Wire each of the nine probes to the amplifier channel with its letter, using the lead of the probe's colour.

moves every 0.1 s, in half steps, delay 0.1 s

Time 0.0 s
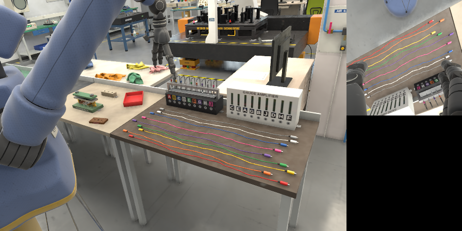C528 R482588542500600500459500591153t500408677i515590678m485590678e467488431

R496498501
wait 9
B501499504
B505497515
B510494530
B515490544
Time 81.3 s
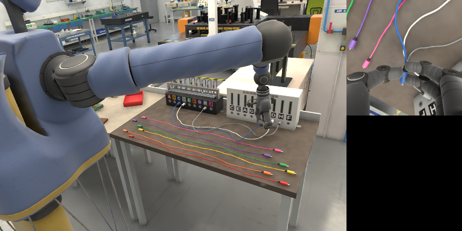C528 R597677531510599497493504600003t500486658i515510659m485513660e563546440

R442496568502462500500e496494551
R444496568502462500500
R440494570502460500500
R441496566502462502500
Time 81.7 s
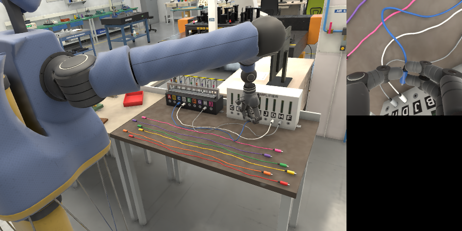C528 R586677546510599501464503593003t500486658i515510659m485513660e562544450

R443496566502462502500e492498554
R443496566502460500500e491496556
R444494568502460500500e489496558
R444496568502462502500e489502556
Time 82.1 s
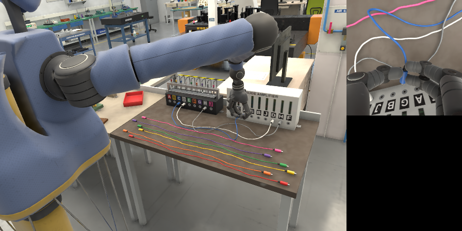C528 R574677560509599505439502579003t500486658i515510659m485513660e559542461

R448500567502462502500e487504559
R461516563502464502500
R480532556502466500500
R499542543502474500500
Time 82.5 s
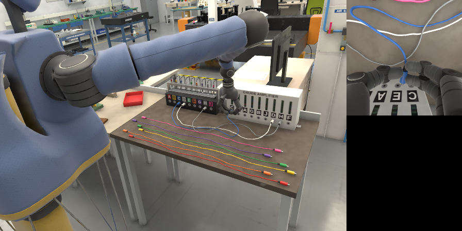C528 R565680574506600507420501560003t500486658i515510659m485513660e556544473

R509540529502480500500
R508522513
R500506502
hold
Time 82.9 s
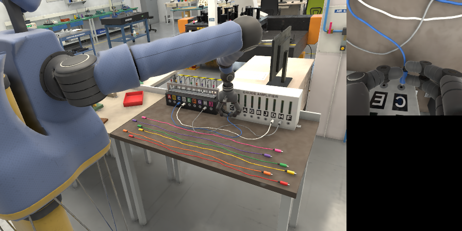C528 R566687580505600508413500550003t500486658i515510659m485513660e555547477

R496496501500500500500
R498496500
hold
hold
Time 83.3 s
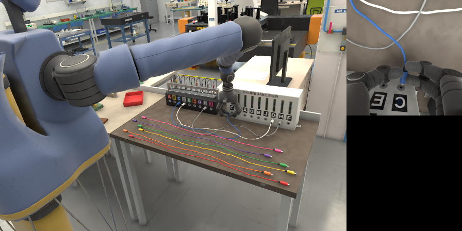C528 R566687580505600509413500549003t500486658i515510659m485513660e555547477

hold
R503500506496500501500
R508502513494502503500
R506502515
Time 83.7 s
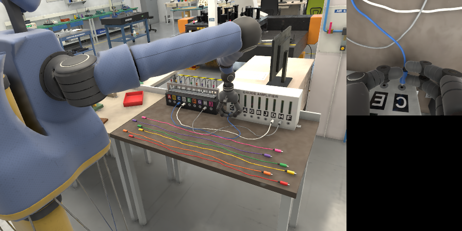C528 R567688581504600506413500550003t500486658i515510659m485513660e554548480

R506498511498500500500
R505496509
R506494513e492506524
R509494517e490502526
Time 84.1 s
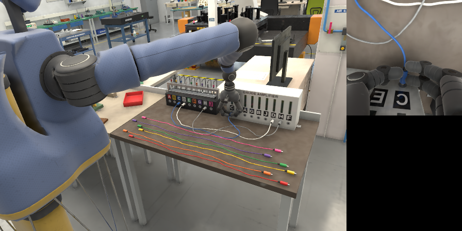C528 R568688583503600505413500550003t500487658i515510659m485513660e553549483

R511496517t500523483i500482489m500478487
R508496513
hold
hold
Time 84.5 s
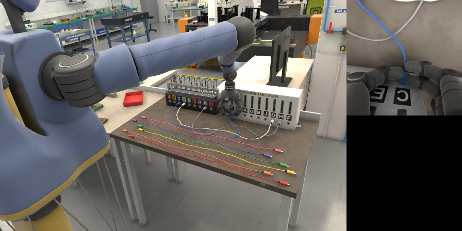C528 R569688584503600505413500550003t500487658i515511659m485513660e552548485

R501496504
R498496498i500482490
R496494499t500517488i500488493m500484491
Rt500505495i500498498m500495496
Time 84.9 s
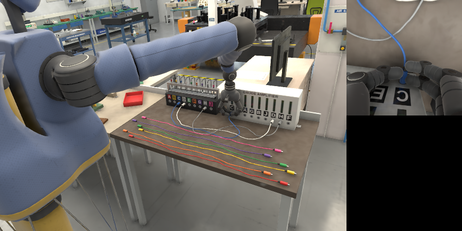C528 R569688584503600506413500550003t500486658i515510659m485513660e553548485

Rt500496499i500506501m500504499
R498494498t500495500i500507501m500505499
Rt500495501i500507502m500505500
R498496498t500497501i500504501
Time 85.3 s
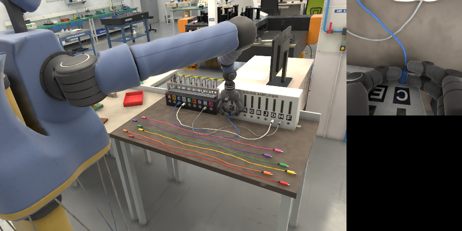C528 R569688584503600506413500550012t500482658i515516660m485517659e553548484

Rt500499501i500501501m500501501
Rt500501500
Rt500501500i500499500m500499500
R498496498
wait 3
R495476495500502500500t500496500i500504500m500504500
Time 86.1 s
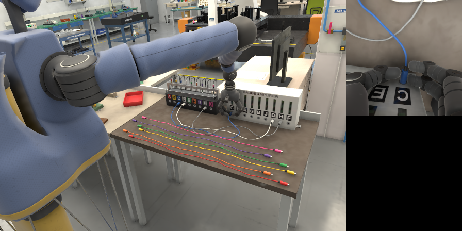C528 R569688584503600506413500550013t500481659i515517660m485517660e553548484

R492456485500506500500
R493436467500518500500
R494434446500528500500
R508450436502534500500e518480434
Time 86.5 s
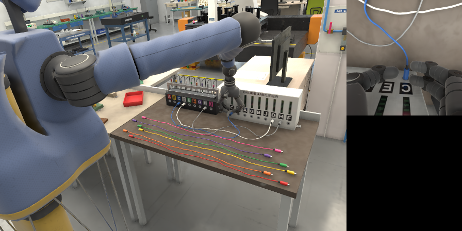C528 R569676577504600506420500560021t500478659i515521660m485521660e556542474

R520478432500538500500
R528492435500538500500
R530500435500538500500
R532500432500538498500
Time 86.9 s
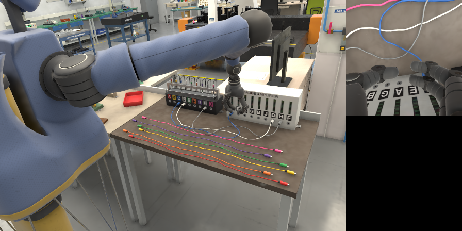C528 R574674563506600505440500580021t500478659i515521660m485521660e559542461

R530500433500538498500e510512450
R530498433500538500500e509510452
R532498432500538500500e508512448
R532500432500538498500e507512452
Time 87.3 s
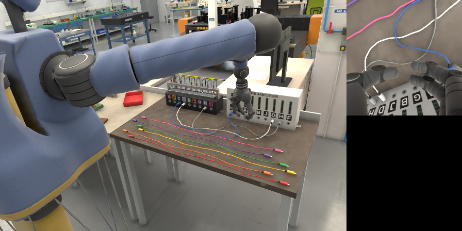C528 R582674549508600503464500593021t500478659i515521660m485521660e562543448

R532500434500538498500
R532498434500538498500
R532500434500538498500
R532500434500538498500
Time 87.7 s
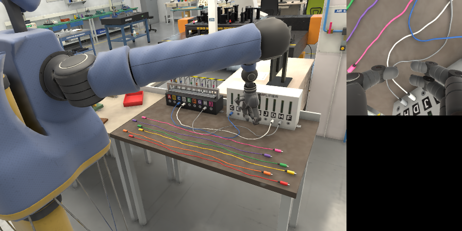C528 R589675535510599501492500600021t500478659i515521660m485521660e563546436

R534500432498538500500e501512457
R532498434498538500500e500508462
R534498434500538498500e500510460
R535504428500538498500e499514456
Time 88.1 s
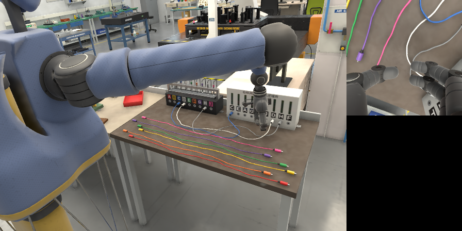C528 R597676521510599498520500598021t500478659i515521660m485521660e563547426

R536510421498538498500e498512460
R539518413498536498500
R541520411498534498500
R534520422500528498500
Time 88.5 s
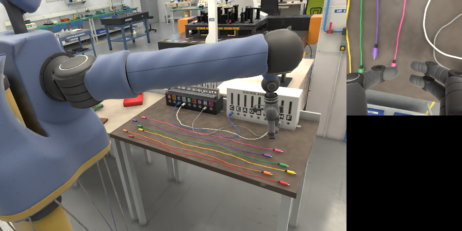C528 R605679505510599494543501591021t500478659i515521660m485521660e563549418

R524516444500518498500
R512508472500508498500
hold
R496496501
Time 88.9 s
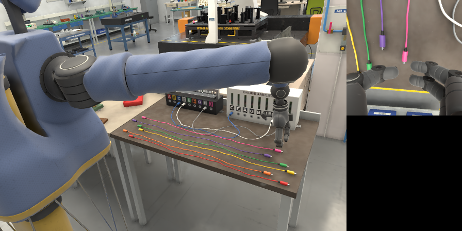C528 R610682495510599493553500585021t500478659i515521660m485521660e562553410

hold
R496498499t500502500i500499500
R490514504500500502500i500498500m500498500
R481530511e504508526
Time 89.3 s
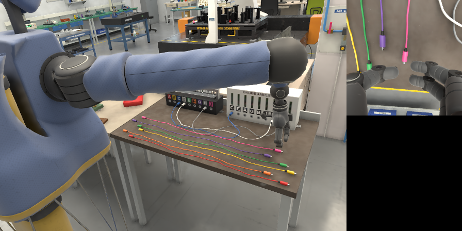C528 R610683495510599493553500585020t500478659i515521660m485521660e562553410

R476546514501500504500
R476552516
R483544509502500502500
R492530503
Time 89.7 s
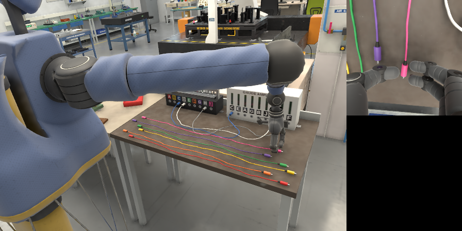C528 R605694499508599494553501585018t500479659i515519660m485519660e563556415

R498512498
hold
R496498499
Rt500503500i500496501m500496500
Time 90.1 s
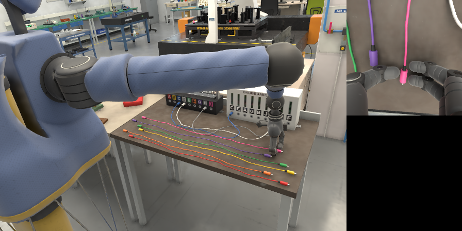C528 R605696498508600494553501585017t500479659i515519660m485519660e563557415

Rt500504500m500495500
Rt500504500i500496501m500495500
Rt500504500i500495501m500495500
Rt500504500m500495500
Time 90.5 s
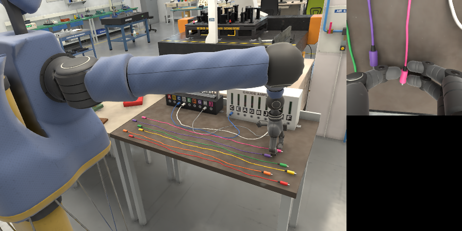C528 R605696499508600495553501585009t500483659i515514660m485514660e563557415

Rt500499500i500495501m500500499
Rt500504497i500496498m500495498
Rt500514491i500489494m500488493
Rt500523484i500483489m500481489
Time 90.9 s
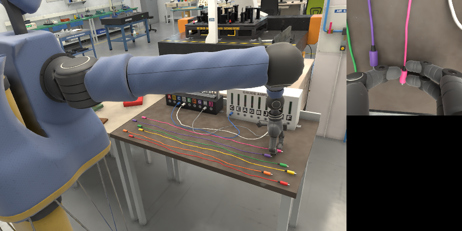C528 R605696498508600495553501585005t500484658i515511659m485512660e563557415

Rt500524483i500482488m500480488
Rt500523484
Ri500482489
Rm500479488
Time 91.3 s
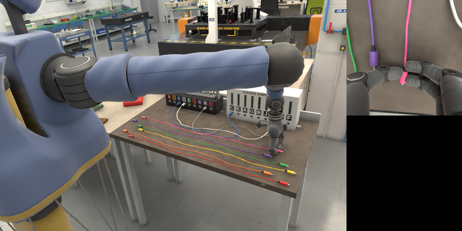C528 R605696498508600494553501585003t500486658i515510659m485513660e563557415

Ri500481489
hold
hold
R498486498
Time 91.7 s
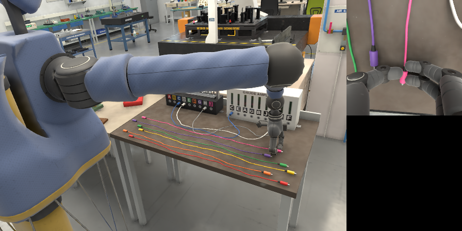C528 R605696498508600494553501585003t500486658i515510659m485512660e563557415

R498468498500496500500
R496442501498484500500
R495424505496474501500t500524483m500479487
R494424515496466503500e500468512
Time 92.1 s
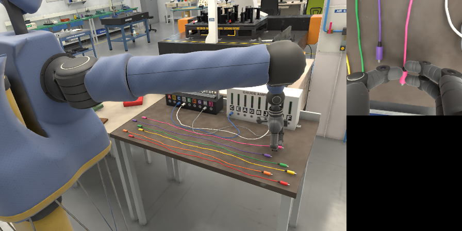C528 R605686499508600494544502590003t500486659i515509659m485512660e562554412

R496438523496464503500
R495460535494462501500
R496480541494462501500
R495492547494460501500
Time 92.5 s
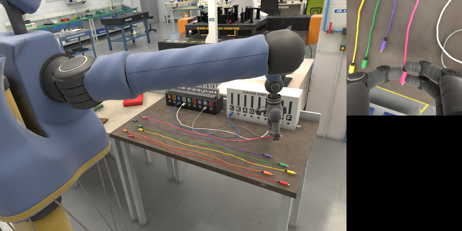C528 R605678505508599493517505598003t500486659i515509659m485512660e563548418

R493494548496462501500
R493496548496462499500
R495494547496462499500e501488561
R494494550496462499500e501492559
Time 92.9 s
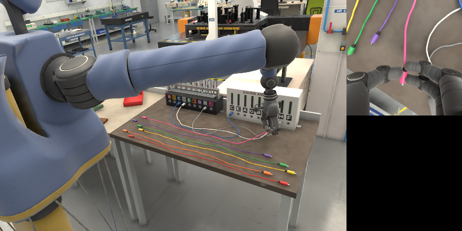C528 R604678515510599492489509599003t500486659i515509659m485512660e563546429

R494494552496462499500e499492559
R495498547496462499500
R497496547496462499500
R495494547498462498500
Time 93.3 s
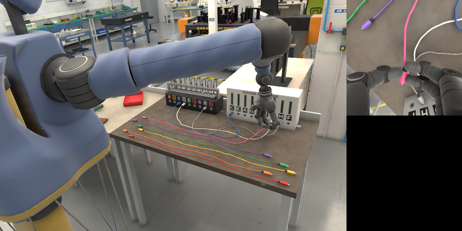C528 R604677526512599492462512592003t500486659i515509659m485512660e562544440

R494496550497462496500e499512545
R495496547495462497500e499520543
R496496549495462497500e497516547
R496496549497462496500
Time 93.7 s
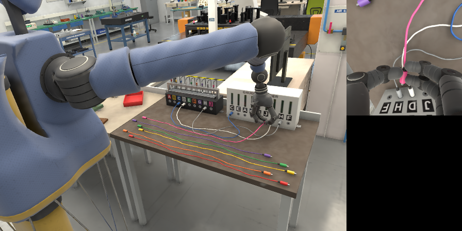C528 R603677537516599493438515577003t500486659i515509659m485512660e562545448

R498500551497462496500
R503516546497464496500
R509530547499466496500e496530549
R516540536499474496500e498546537
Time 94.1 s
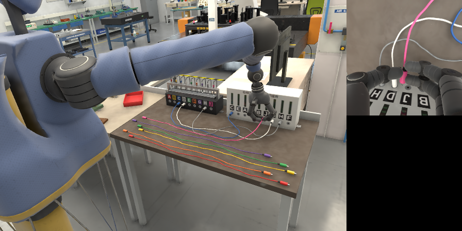C528 R605681547519598496420518558003t500486659i515509659m485512660e561547457

R515540528500480498500e498548529
R508524513
hold
R496496499502500498500
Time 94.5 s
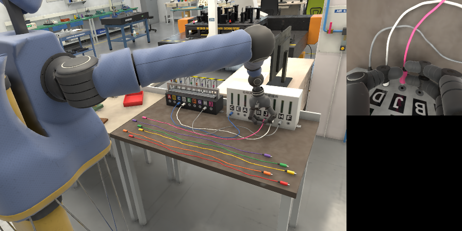C528 R607687551520598497415519550003t500486659i515510659m485512660e560553461

hold
hold
hold
hold
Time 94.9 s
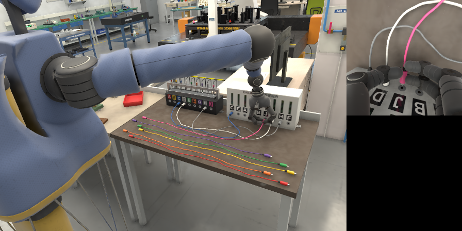C528 R607687551521598498416519550003t500486659i515510659m485512660e560553461

R501500508496500503500
R506502513492500503500
R507502517492500503500
R506498513
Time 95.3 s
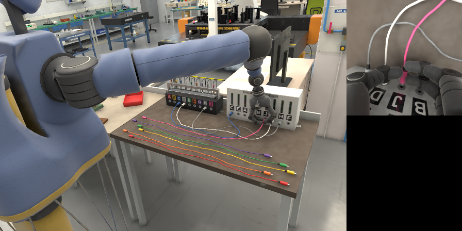C528 R608688553518598494415519549003t500486659i515510659m485512660e559554467

R506494511
R508494513
R511496519
R511498520
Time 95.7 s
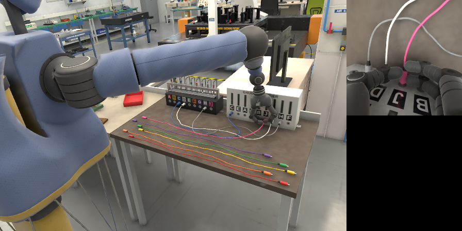C528 R610688555518598493415519549003t500486659i515510659m485512660e558555470

R509498517
hold
R506498511
hold
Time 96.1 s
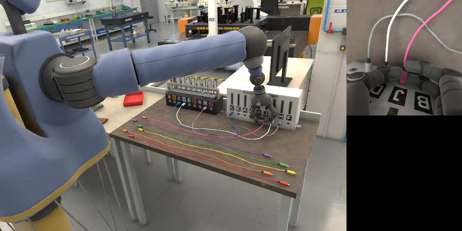C528 R610688555519598494415519549003t500486659i515510659m485512660e558555471

R504498512
R501498506
R496498501m500478487
R496496499t500518488i500487492m500484491
Rt500506496i500498498m500496497
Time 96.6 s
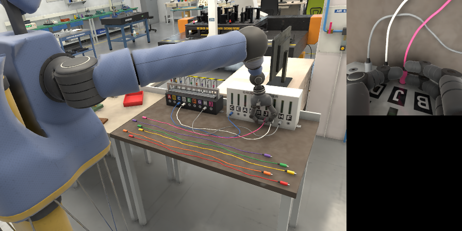C528 R610688555519598494415519549003t500486659i515510659m485512660e558555470

R496494501t500497500i500506501m500504500
Rt500495500i500508501m500505500
Rt500495500i500507501m500505500
Rt500496500
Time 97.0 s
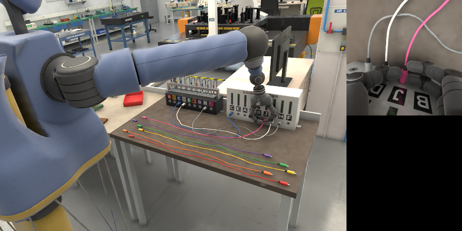C528 R610688556519598494415519549012t500482659i515516660m485517660e558555469

R496492499t500497500i500503500m500503500
R493474495500498500500t500497500i500503500m500503500
R484452490500494500500
R460432488500486502500t500498500e505462467
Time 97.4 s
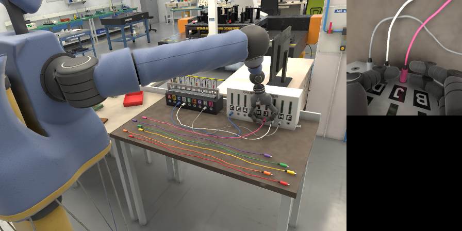C528 R609683555519598495414519548019t500479659i515520660m485520660e559552466

R430430493500478502500e504456463
R409450512502472502500e502470475
R393478531503472504500e499486496
R391496541501474504500e497500517
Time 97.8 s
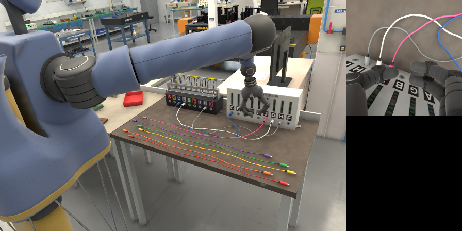C528 R592673557518598500407517532021t500478658i515520660m485521660e560544460

R389500544501474504500e494498527
R387502542501474504500
R387498542503474504500
R389498540503474506500
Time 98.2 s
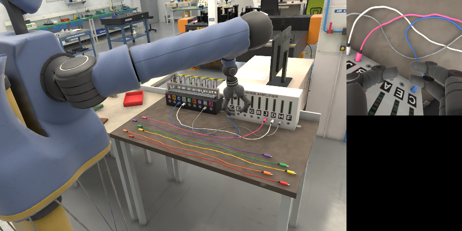C528 R571674565516599503402516516021t500478658i515521660m485521660e559542463

R391498541501474506500e490500540
R391500541501474504500e487496547
R389500544501474504500e487502547
R389500544501474504500e487508547
